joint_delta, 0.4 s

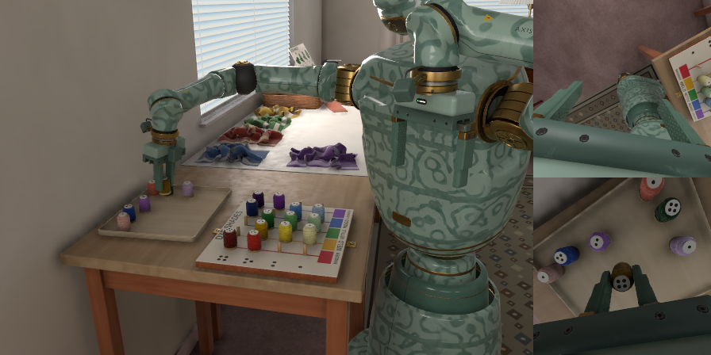R joints 112 54 -103 79 -125 99 -122, 612 -409 84, 7 -14 -99, -88 -48 0, 30. L joints 149 62 -104 123 164 -125 105, 406 271 276, 0 0 -100, 0 -100 0, 110. Torso joints 188. Base. Camera 968 746 524, -47 -81 -35, -86 51 -3

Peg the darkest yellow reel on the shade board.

R501459512646475540667495 B500500500
